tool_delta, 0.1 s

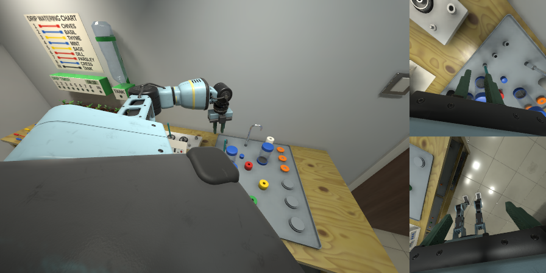R 292 259 -139, 0 100 0, 41 0 -91, 110. L 73 435 580, -1 100 3, 98 0 22, 28. Base. Head 66 39. Camera 607, 0 63 77, 100 0 0

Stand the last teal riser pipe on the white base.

R500500500 L481529515500498500500
